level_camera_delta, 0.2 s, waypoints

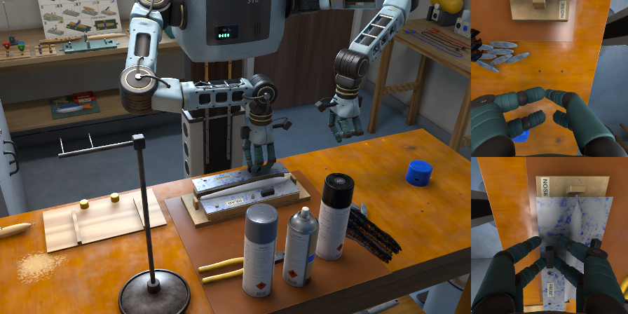R 77 746 1106, 0 100 -6, 37 -6 -93, 23, tips 19 -19 131, 19 19 131, -19 12 130, -19 -11 129. L 308 694 1173, 0 100 0, -37 0 93, 0, tips 1 0 132, 19 -13 106, -19 -13 105, -19 13 106. Base. Camera 824, 1 55 84, 100 -2 0

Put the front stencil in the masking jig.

R501512499500500500500t500500500i500500500m500487494r500512494 L500500500500500500500t500500500i500500500m500500501r500500500 B500501500
